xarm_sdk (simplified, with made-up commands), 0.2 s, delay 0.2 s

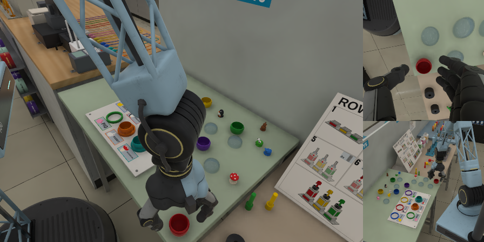R 488 -354 64, 3 0 -100, 100 2 3, 72, tips 0 -48 176, 30 46 178, 0 46 178, -30 46 178. Base. Camera 381 -567 548, 35 67 -65, 90 -44 2
arm.set_servo_cartesian([487.6, -354.0, 64.1, 178.3, 0.0, 90.9])
arm.set_gripper_position(399)
arm.move_thumb(0.0, -48.4, 175.8)
arm.move_index(30.3, 45.9, 177.8)
arm.move_middle(0.0, 46.4, 178.0)
arm.move_ring(-30.3, 46.2, 177.8)
base.move(0.0, 0.0, 0.0)

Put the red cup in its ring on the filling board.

arm.set_servo_cartesian([488.3, -354.5, 46.1, 178.3, 0.0, 90.9])
arm.set_gripper_position(338)
arm.move_thumb(0.0, -41.4, 175.8)
arm.move_index(30.3, 39.9, 177.8)
arm.move_middle(0.0, 39.4, 178.0)
arm.move_ring(-30.3, 40.2, 177.8)
base.move(0.1, 0.0, 0.0)
